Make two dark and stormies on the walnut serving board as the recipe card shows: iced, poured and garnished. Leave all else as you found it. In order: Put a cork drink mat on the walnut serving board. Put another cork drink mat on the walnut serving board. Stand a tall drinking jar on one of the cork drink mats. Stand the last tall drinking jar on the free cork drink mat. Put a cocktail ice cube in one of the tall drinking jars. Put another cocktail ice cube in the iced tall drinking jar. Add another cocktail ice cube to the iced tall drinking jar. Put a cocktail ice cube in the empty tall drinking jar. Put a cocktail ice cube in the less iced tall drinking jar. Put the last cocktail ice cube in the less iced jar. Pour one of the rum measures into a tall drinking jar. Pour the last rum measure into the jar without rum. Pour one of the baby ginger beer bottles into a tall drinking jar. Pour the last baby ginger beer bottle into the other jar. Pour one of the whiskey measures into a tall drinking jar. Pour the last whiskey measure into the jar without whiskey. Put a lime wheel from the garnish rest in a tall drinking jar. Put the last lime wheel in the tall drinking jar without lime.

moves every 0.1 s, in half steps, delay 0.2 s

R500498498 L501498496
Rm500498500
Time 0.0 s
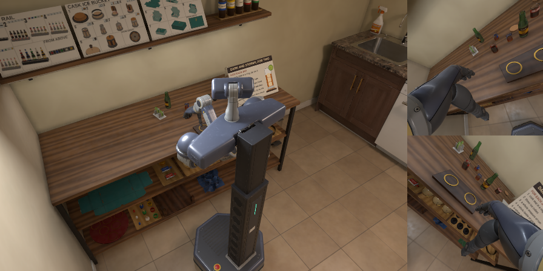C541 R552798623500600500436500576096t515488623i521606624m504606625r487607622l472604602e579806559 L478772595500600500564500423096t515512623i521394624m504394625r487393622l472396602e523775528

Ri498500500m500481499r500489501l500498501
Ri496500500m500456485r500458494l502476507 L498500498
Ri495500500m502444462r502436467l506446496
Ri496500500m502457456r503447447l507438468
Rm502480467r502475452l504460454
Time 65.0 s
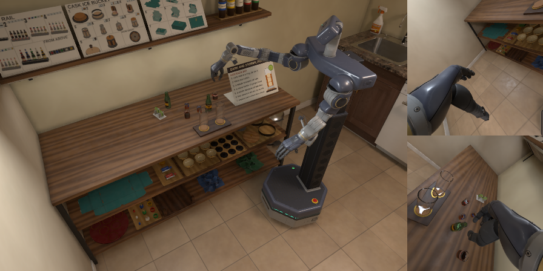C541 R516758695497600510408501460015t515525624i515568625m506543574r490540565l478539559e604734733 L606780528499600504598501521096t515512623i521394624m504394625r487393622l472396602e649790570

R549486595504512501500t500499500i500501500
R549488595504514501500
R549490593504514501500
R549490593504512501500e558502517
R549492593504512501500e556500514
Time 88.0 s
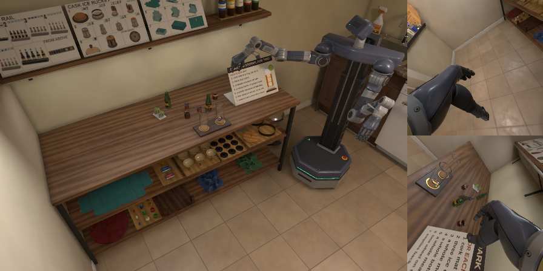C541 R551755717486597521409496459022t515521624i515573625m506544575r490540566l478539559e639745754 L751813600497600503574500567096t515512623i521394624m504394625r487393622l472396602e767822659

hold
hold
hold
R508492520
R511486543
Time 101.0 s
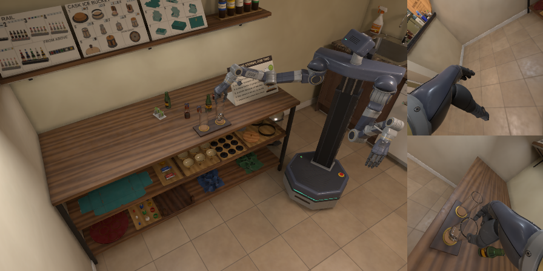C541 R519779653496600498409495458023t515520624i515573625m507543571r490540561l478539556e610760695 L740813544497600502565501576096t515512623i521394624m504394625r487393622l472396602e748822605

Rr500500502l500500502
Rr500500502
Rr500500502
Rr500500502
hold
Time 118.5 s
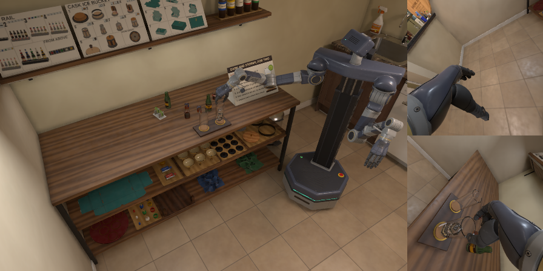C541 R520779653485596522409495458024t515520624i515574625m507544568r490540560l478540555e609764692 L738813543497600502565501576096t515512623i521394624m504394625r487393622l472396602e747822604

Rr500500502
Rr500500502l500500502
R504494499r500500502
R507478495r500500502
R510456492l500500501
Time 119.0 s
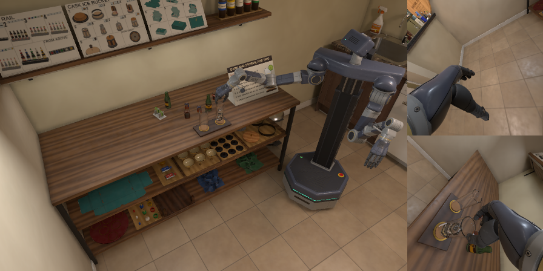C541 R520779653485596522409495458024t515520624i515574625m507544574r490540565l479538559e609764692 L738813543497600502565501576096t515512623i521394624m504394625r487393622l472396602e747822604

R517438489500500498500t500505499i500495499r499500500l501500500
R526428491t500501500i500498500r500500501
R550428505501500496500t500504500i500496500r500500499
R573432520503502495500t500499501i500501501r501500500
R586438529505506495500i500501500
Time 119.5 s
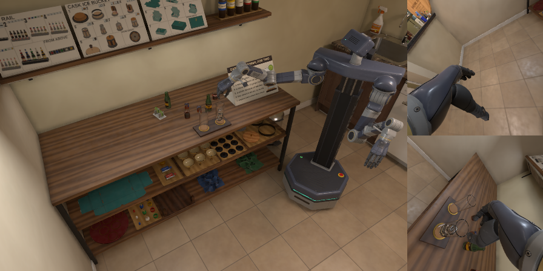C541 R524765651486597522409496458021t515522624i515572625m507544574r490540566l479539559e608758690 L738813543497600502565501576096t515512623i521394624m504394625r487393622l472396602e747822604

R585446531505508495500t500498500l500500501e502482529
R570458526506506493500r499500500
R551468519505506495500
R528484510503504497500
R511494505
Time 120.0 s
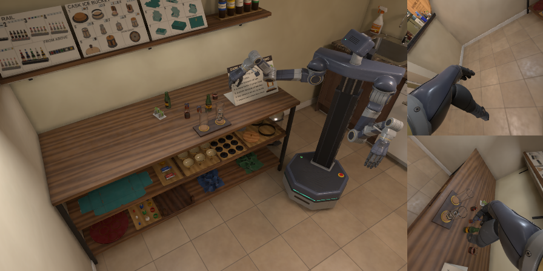C541 R544751658491596527408502462022t515521624i515573625m507544574r490540566l479539560e609754697 L738813544497600502565501576096t515512623i521394624m504394625r487393622l472396602e747822604

hold
hold
B499500499
B493498491
B481495477
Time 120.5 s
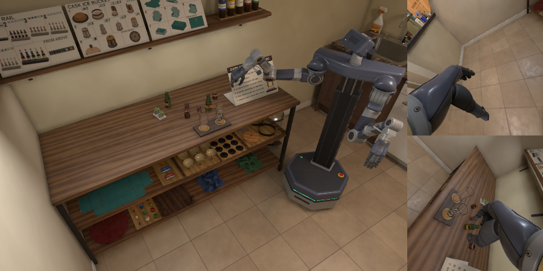C541 R546750659492596528407503463022t515521624i515573625m507544574r490540566l479539560e609753698 L738813543497600502565501576096t515512623i521394624m504394625r487393622l472396602e747822604

R504496509500500500500 B468492460
B457490447
B449489437
B445489433
R503500495 B446489433
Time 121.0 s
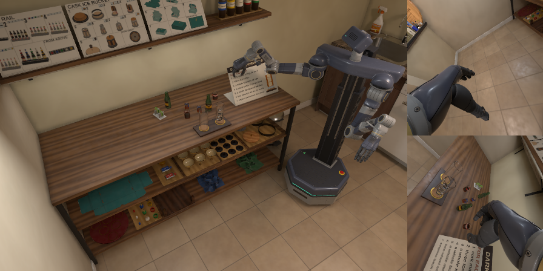C541 R554750699496596529403504476022t515521624i515573625m507544574r490540566l479539560e619753724 L729813558497600503575501567096t515512623i521394624m504394625r487393622l472396602e746822615

B451490439
B458491448
B469493461
B482495476
hold
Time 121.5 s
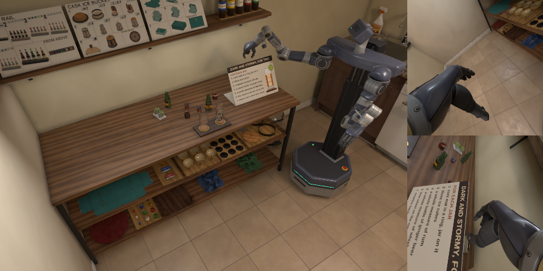C541 R580750763503596528400503498022t515521624i515573625m507544574r490540566l479539560e649753773 L719813587497600503588501548096t515512623i521394624m504394625r487393622l472396602e747822638

hold
hold
hold
hold
hold
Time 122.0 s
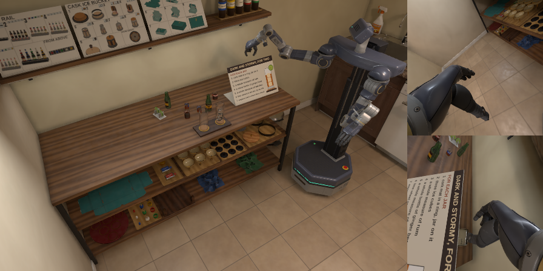C541 R582750768504596529400504501022t515521624i515573625m507544574r490540566l479539560e656753781 L717813589498600504589500546096t515512623i521394624m504394625r487393622l472396602e748822642

hold
hold
hold
hold
Re494506490
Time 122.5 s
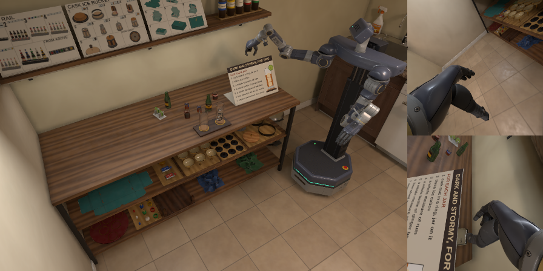C541 R583750769504596529400504501022t515521624i515573625m507544574r490540566l479539560e656753781 L717813589498600503589501546096t515512623i521394624m504394625r487393622l472396602e748822642

Re484522472
Re474538449
Re472536441
Re474528439
Re476524433
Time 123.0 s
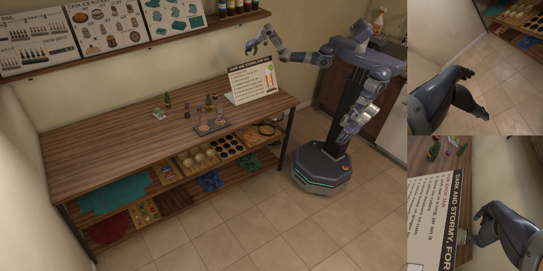C541 R583750769503596528400503501022t515521624i515573625m507544574r490540566l479539560e653758776 L717813590498600503589501546096t515512623i521394624m504394625r487393622l472396602e748822642

Re480520434
Re482514433
Re484508431
Re486502431
R502496498e491500430
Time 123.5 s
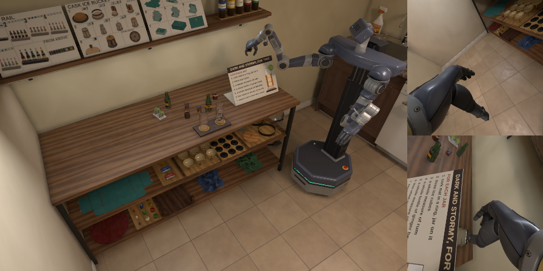C541 R583750769504596528400504501022t515521624i515573625m507544574r490540566l479539560e647764759 L717813590498600503589501546096t515512623i521394624m504394625r487393622l472396602e748822642

Re493494429
Re495486429
Re499484430
Re501476431
Re505472429
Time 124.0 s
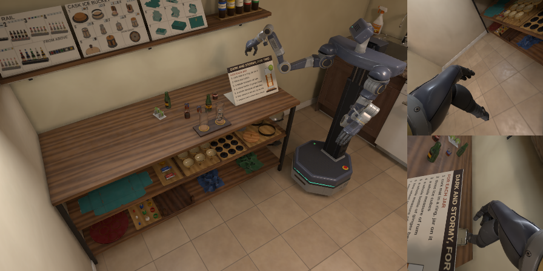C541 R583750769504596528400503501022t515521624i515573625m507544574r490540566l479539560e644763740 L717813589498600503589501546096t515512623i521394624m504394625r487393622l472396602e748822642

Re506462434
Re510458437
Re513456439
Re515452448
Re519444451
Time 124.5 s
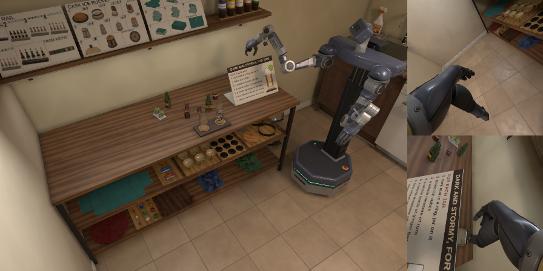C541 R583750769504596528400504501022t515521624i515573625m507544574r490540566l479539560e646754722 L717813589498600503589501546096t515512623i521394624m504394625r487393622l472396602e748822642

R508496500e519450459
R523486499502502498500e514468472
R541476501503506497500e510482482
R561468503504508493500
R571462505506510489500
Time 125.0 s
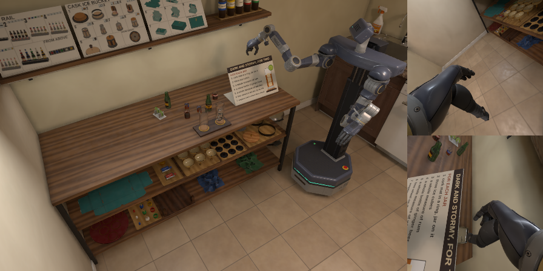C541 R586748769505596529400505502022t515521624i515573625m507544574r490540566l479539560e650741710 L717813589498600503589501546096t515512623i521394624m504394625r487393622l472396602e748822642

R566462506506512489500
R559470513505512489500e508480492
R547480527503512486500e500476508
R528498539499508485500e490486526
R493526552494498490500e482496543
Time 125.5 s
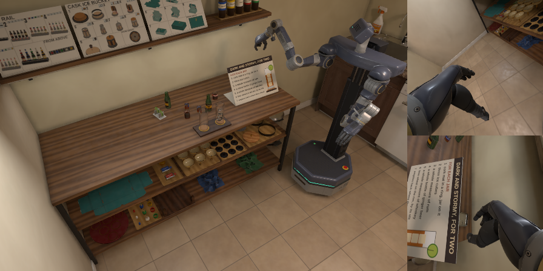C541 R603740771517593532402513512022t515521624i515573625m507544574r490540566l479539560e652737707 L717813589498600503589501546096t515512623i521394624m504394625r487393622l472396602e748822642

R461550555486486499500e481500551
R448564552482480506500e480504555
R447570548481476510500e482508553
R449574544483474511500e484512554
R452576543483474513500e482524564
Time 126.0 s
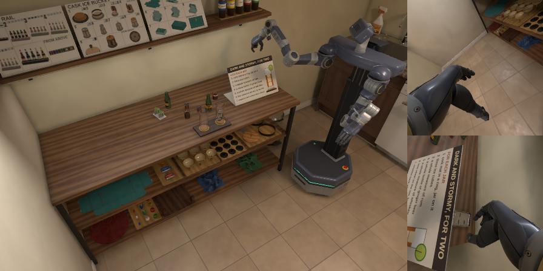C541 R596751784518595524402518502022t515521624i515573625m507544574r490540566l479539560e648735718 L717813589498600503589501546096t515512623i521394624m504394625r487393622l472396602e748822642

R457580540483476513500
R461584539483476513500
R466588535483476513500
R470590534485478511500
R475594529488482510500
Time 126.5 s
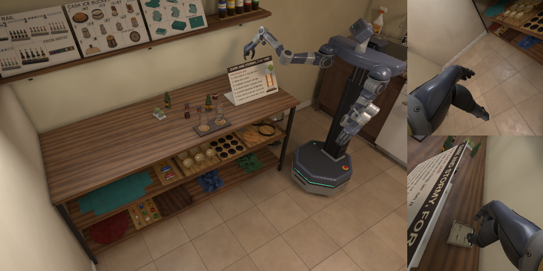C541 R583773795504599511403507477022t515521624i515573625m507544574r490540566l479539560e644741735 L717813589498600503589501546096t515512623i521394624m504394625r487393622l472396602e748822642

R480596524490484508500e502540556
R488596518490486506500e506538548
R493590513493490505500e508542537
R497574505495494505500e504536528
R498552500497496503500
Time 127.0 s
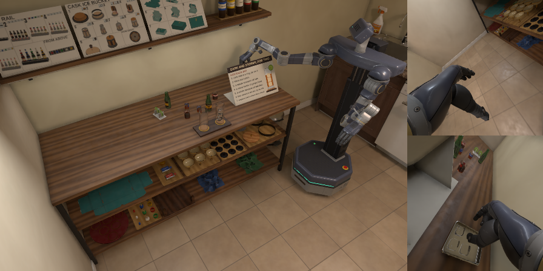C541 R577800802497600500408498462022t515521624i515573625m507544574r490540566l479539560e644751752 L717813590498600503589501546096t515512623i521394624m504394625r487393622l472396602e748822642

R502530500
hold
hold
hold
R502498498
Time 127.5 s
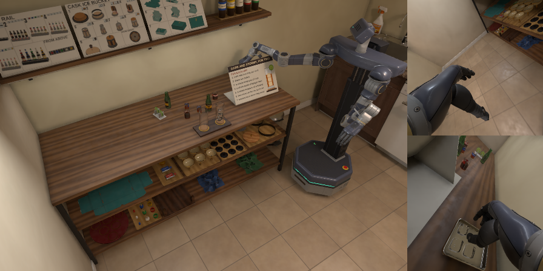C541 R576807802495600499409495460022t515521624i515573625m507544574r490540566l479539560e645756756 L718813589497600503589501546096t515512623i521394624m504394625r487393622l472396602e748822642

R502480500
R502468500
R503462503
R503462503
R504470499
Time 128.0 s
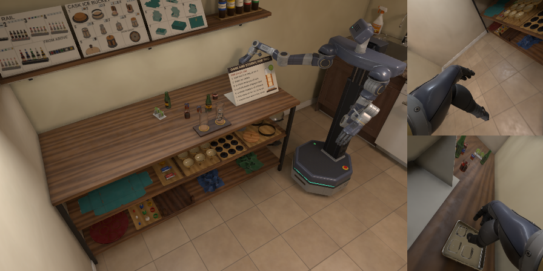C541 R576803802496600498409496460022t515521624i515573625m507544574r490540566l479539560e645755756 L717813589498600503589500546096t515512623i521394624m504394625r487393622l472396602e748822642

hold
hold
hold
R502498500
hold
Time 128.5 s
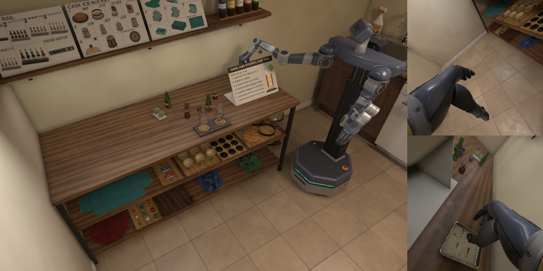C541 R576798802496600498409495460022t515521624i515573625m507544574r490540566l479539560e645752756 L717813589498600503589501546096t515512623i521394624m504394625r487393622l472396602e747822642

hold
R504496501
R503494505
R502490509502502502500
R501484515503504505500
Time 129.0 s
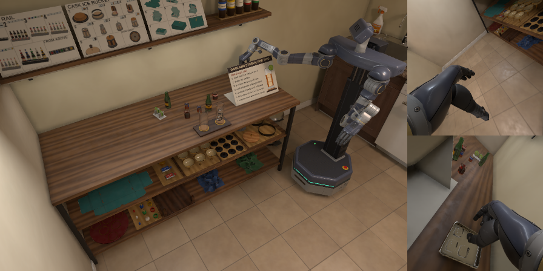C541 R576798802496600498409495460022t515521624i515573625m507544574r490540566l479539560e645752756 L717813589498600503589501546096t515512623i521394624m504394625r487393622l472396602e747822642

R500480520505504505500e502508509 Le500498500
R501476525505506505500e503512515
R500472527505506507500e506512511
R498466528506506510500e505512515
R499464531508506508500e507514516
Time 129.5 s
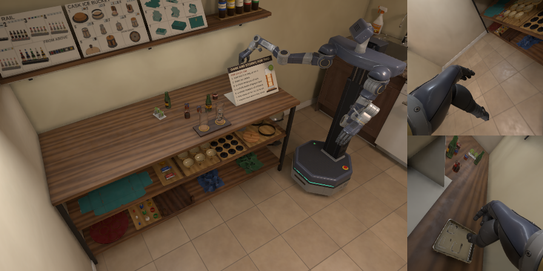C541 R575793808492600502407493463022t515521624i515573625m507544574r490540566l479539560e646753758 L717813590498600503589501546096t515512623i521394624m504394625r487393622l472396602e747822642

R499462531508506508500e507514522
R498460528508506510500e507514522
R498458526508506510500e507512522
R497458524508504510500e511514525
R498460520508502510500e512516529
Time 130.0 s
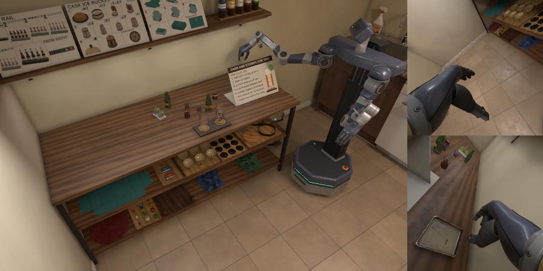C541 R574783816484598510406488468022t515521624i515573625m507544574r490540566l479539560e647756763 L717813590498600503589501546096t515512623i521394624m504394625r487393622l472396602e748822642

R497464514507500508500e516516530
R496468509507500508500e516518528
R497474503507498506500e517518532
R497478497505498505500e516516530
R497486493503496503500e518514529
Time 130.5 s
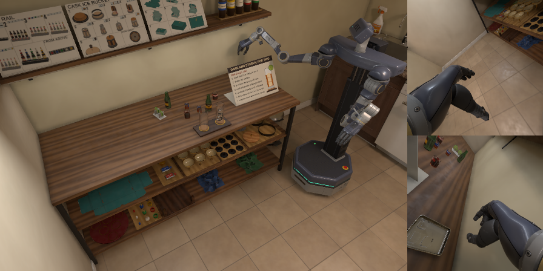C541 R572773821477596517407484468022t515521624i515573625m507544574r490540566l479539560e651760771 L717813590498600503589501546096t515512623i521394624m504394625r487393622l472396602e748822642

R496496489502494500500e522514529
R497504485502494500500e524518532
R497512485500496500500e524518532
R498520481498496498500e524516530
R498528479497494497500e523514527
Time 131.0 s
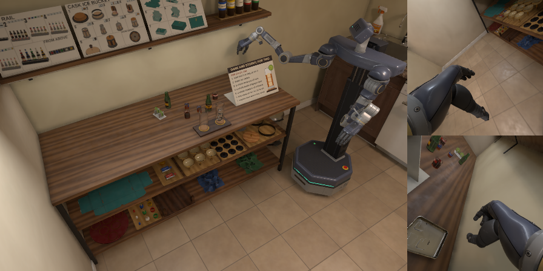C541 R570772819476595520408484464022t515521624i515573625m507544574r490540566l479539560e656764780 L717813589498600503589501546096t515512623i521394624m504394625r487393622l472396602e748822642

R499532477495494497500e523512526
R503540476495496495500e523514526
R505544477493496492500e525510524
R507548477492496492500e522508521
R511550478492496492500e520510519
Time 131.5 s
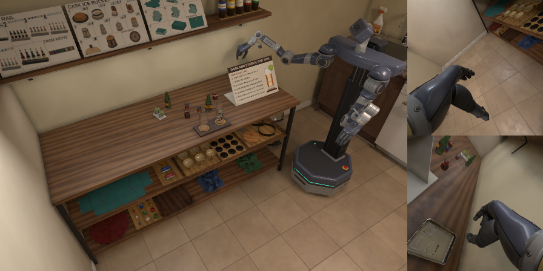C541 R569782813480597516409487460022t515521624i515573625m507544574r490540566l479539560e663768787 L717813589498600503589501546096t515512623i521394624m504394625r487393622l472396602e748822642

R511550476490496492500e521510515
R515546479490498492500e517508514
R516544481490500492500e517506514
R516544483492500492500e515504514
R516540485492500492500e512504509
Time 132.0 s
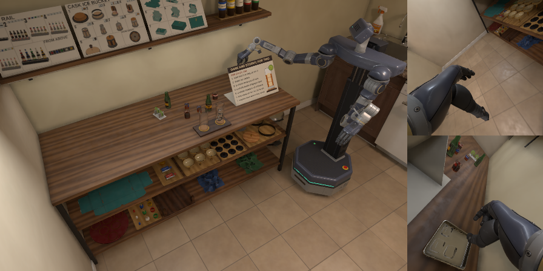C541 R572796806488599507409491459022t515521624i515573625m507544574r490540566l479539560e669771792 L717813589498600503589501546096t515512623i521394624m504394625r487393622l472396602e748822642

R515532487493500494500e508506508
R513526488493500494500e507502506
R512522492495500495500e505500505
R509514496497500497500e503500503
R507508495497500497500e502498500
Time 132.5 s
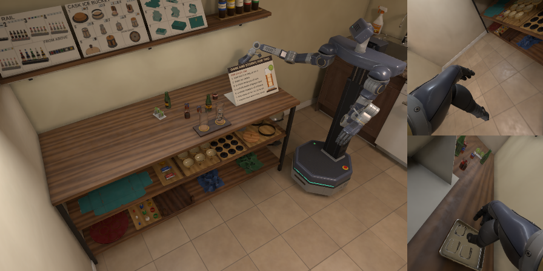C541 R575806803495600500409495459022t515521624i515573625m507544574r490540566l479539560e672772795 L717813590498600503589501546096t515512623i521394624m504394625r487393622l472396602e748822642

hold
R504498499500500500500
hold
hold
R498514498
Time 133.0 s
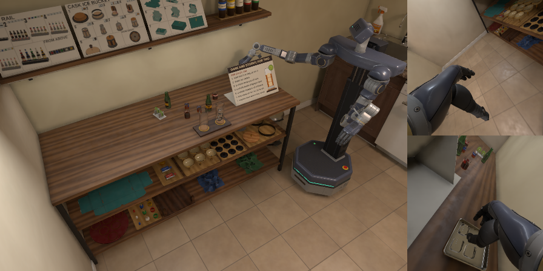C541 R576808802496600498409496460022t515521624i515573625m507544574r490540566l479539560e673772796 L717813589498600503589501546096t515512623i521394624m504394625r487393622l472396602e748822642

R495532497
R495536497
R498530498
R500524498
R502518498
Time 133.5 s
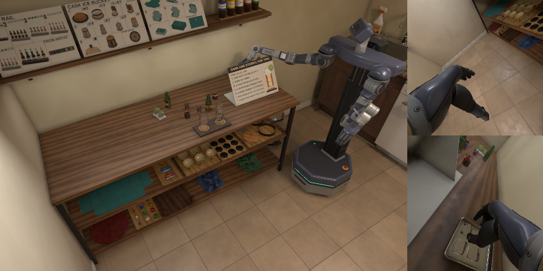C541 R575814802496600498409496459022t515521624i515573625m507544574r490540566l479539560e672774794 L717813590498600503589501546096t515512623i521394624m504394625r487393622l472396602e748822642

R502516498
R502514498
R502508498
hold
hold
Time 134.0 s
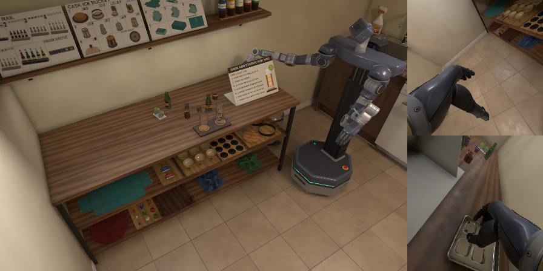C541 R574819801496600498409496459022t515521624i515573625m507544574r490540566l479539560e672777793 L717813590498600503589501546096t515512623i521394624m504394625r487393622l472396602e748822642

Rt500504500i500497500
Rt500505500i500496500
Ri500496500
Rt500504500i500496500
Rt500501500i500499500
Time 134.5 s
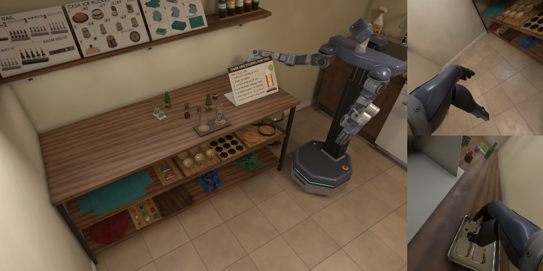C541 R575820801496600498409496459018t515524624i515570625m507544574r490540566l479539560e672777793 L717813590498600503589501546096t515512623i521394624m504394625r487393622l472396602e748822642

Rt501505499i501495499r500500499l500500499
Rt501509498i501491498m500500497r500500497l501500497
Rt501511497i501489497
Rm500500497r500500497
Rt500511498i501489498m500500497r500500497l501500497
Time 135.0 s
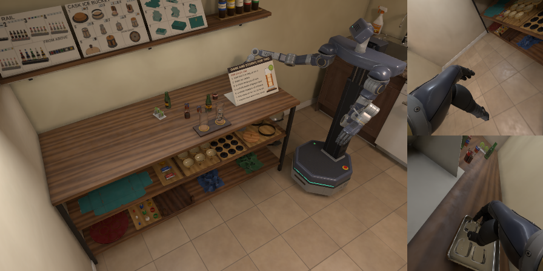C541 R575820801496600498409496459015t515526624i515569625m507544572r490540564l479539558e672777793 L717813590498600503589501546096t515512623i521394624m504394625r487393622l472396602e748822642

Rm500500497
Rm500500497r500500497
Rt501511497m500500497r500501497l500500498
R502494500
R502478500m500500497r500501497l500501498
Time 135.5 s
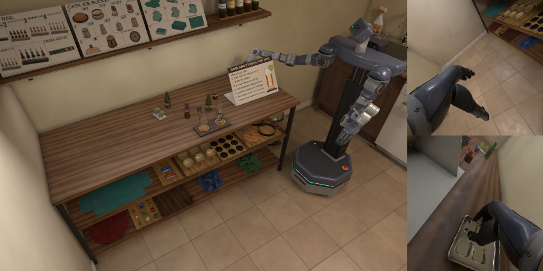C541 R575820801496600498409496459015t515526624i515568625m507544568r490540560l479539555e672777793 L717813590498600503589501546096t515512623i521394624m504394625r487393622l472396602e748822642

R502458498
R503434497
R503418495t501510498i502489497m500501498r500501499l500501499
R500406490500504500500
R498398483500506500500e494452509
